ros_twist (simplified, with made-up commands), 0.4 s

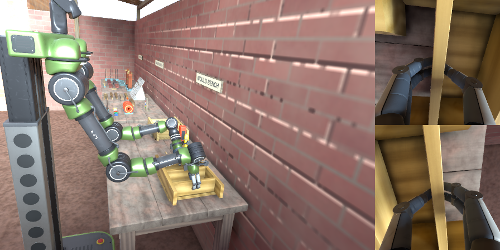R 623 -202 70, 16 -1 -99, 1 -100 1, 11, tips 0 -13 144, 12 15 146, -12 15 146. L 619 52 70, 17 0 -99, 1 -100 1, 11, tips 0 14 144, 12 -15 146, -12 -15 146. Base. Camera 195 -1178 745, 33 89 -31, 94 -32 8

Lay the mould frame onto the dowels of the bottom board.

right_twist: {linear: {x: 0.002, y: -0.003, z: 0.016}, angular: {x: 0.00, y: 0.00, z: 0.00}}
right_gripper: {position: 0.000}
right_thumb: {thumb_x: 0.000, thumb_y: 0.000, thumb_z: 0.000}
right_index: {index_x: 0.000, index_y: 0.000, index_z: 0.000}
right_middle: {middle_x: 0.000, middle_y: 0.000, middle_z: 0.000}
left_twist: {linear: {x: -0.001, y: -0.002, z: 0.019}, angular: {x: 0.00, y: 0.00, z: 0.00}}
left_gripper: {position: 0.000}
left_thumb: {thumb_x: 0.000, thumb_y: 0.000, thumb_z: 0.000}
left_index: {index_x: 0.000, index_y: 0.000, index_z: 0.000}
left_middle: {middle_x: 0.000, middle_y: 0.000, middle_z: 0.000}
cmd_vel: {linear: {x: 0.000, y: 0.000}, angular: {z: 0.000}}
